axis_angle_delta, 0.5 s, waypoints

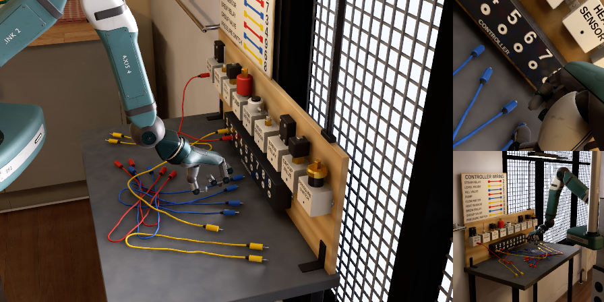R 530 192 57, 19 -1 -98, 88 45 16, 14, tips 17 26 106, 17 68 107, 6 44 74. Base. Camera 722 -908 808, -12 86 -50, 99 14 0

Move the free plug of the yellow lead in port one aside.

position: 0.9 -7.3 -1.6; rotation: -0.72 -0.42 0.55 40.1; gripper: 1.4; thumb: 0.0 0.0 0.0; index: 0.0 0.0 0.0; middle: 0.0 0.0 0.0
base: 0.0 0.0 0.0
